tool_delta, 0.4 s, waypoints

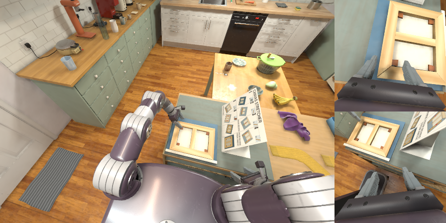R 361 720 144, -15 82 55, 96 -1 28, 66. L 104 855 523, 55 82 -15, -26 -1 -96, 72. Base. Camera 934, 0 81 59, 100 0 0

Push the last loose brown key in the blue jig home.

R500500500501500499500 L499501522501500500504 B500501500
